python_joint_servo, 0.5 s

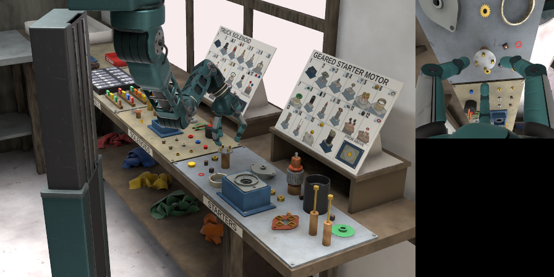R joints -74 33 76 -39 -96 -111, 281 450 113, 0 0 -100, -100 6 0, 62, tips 0 -39 153, 34 20 153, -34 20 153. Torso joints 788. Base. Camera 340 -1473 951, -6 91 -40, 100 6 0
arm.servo_j([-1.290, 0.569, 1.322, -0.681, -1.681, -1.941])
arm.gripper.move(0.062)
arm.move_thumb(0.000, -0.039, 0.153)
arm.move_index(0.034, 0.020, 0.153)
arm.move_middle(-0.034, 0.020, 0.153)
torso.move(0.788)
base.move(0.000, 0.000, 0.000)

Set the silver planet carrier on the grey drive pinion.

arm.servo_j([-1.287, 0.546, 1.230, -0.678, -1.587, -1.869])
